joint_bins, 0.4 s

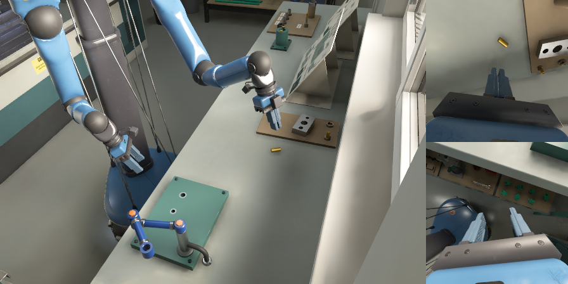R joints 2 -16 129 21 -95 124, 391 -146 9, 30 35 -89, 84 -53 8, 54. L joints 3 36 89 -3 -106 -7, 676 258 144, 33 7 -94, 3 100 8, 5. Torso joints 600. Base. Camera 1274 -413 886, -61 42 -67, 61 79 -6

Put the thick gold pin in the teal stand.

128 128 128 128 128 128 146 117 132 114 95 124 51 90 128 128 128 128
